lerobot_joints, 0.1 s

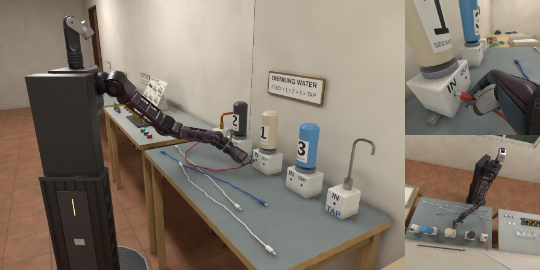R joints 22 36 110 56 -35 -28 63, 75 -787 50, 35 -63 -69, -87 -49 0, 3, tips 13 29 104, 13 51 105, 6 38 52, -8 35 47, -18 35 43. Torso joints 773. Base. Camera -1267 -605 636, 95 3 -32, 3 -100 -1
{"j1.pos": 21.7, "j2.pos": 36.2, "j3.pos": 109.6, "j4.pos": 56.3, "j5.pos": -34.7, "j6.pos": -28.3, "j7.pos": 62.9, "grip.pos": 4, "thumb_x.pos": 13.0, "thumb_y.pos": 28.9, "thumb_z.pos": 103.6, "index_x.pos": 13.1, "index_y.pos": 50.8, "index_z.pos": 105.0, "middle_x.pos": 5.7, "middle_y.pos": 38.4, "middle_z.pos": 52.4, "ring_x.pos": -8.5, "ring_y.pos": 35.2, "ring_z.pos": 46.9, "little_x.pos": -18.3, "little_y.pos": 35.1, "little_z.pos": 42.8, "t1.pos": 772.6, "forward.pos": 0.0, "left.pos": 0.0, "turn_left.pos": 0.0}

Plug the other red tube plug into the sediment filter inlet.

{"j1.pos": 21.2, "j2.pos": 37.4, "j3.pos": 110.5, "j4.pos": 53.5, "j5.pos": -36.1, "j6.pos": -26.8, "j7.pos": 64.0, "grip.pos": 0, "thumb_x.pos": 15.9, "thumb_y.pos": 54.4, "thumb_z.pos": 91.1, "index_x.pos": 18.1, "index_y.pos": 23.8, "index_z.pos": 91.9, "middle_x.pos": 5.7, "middle_y.pos": 38.4, "middle_z.pos": 52.3, "ring_x.pos": -8.8, "ring_y.pos": 34.6, "ring_z.pos": 47.3, "little_x.pos": -18.0, "little_y.pos": 35.1, "little_z.pos": 42.7, "t1.pos": 772.7, "forward.pos": 0.1, "left.pos": 0.0, "turn_left.pos": 0.0}
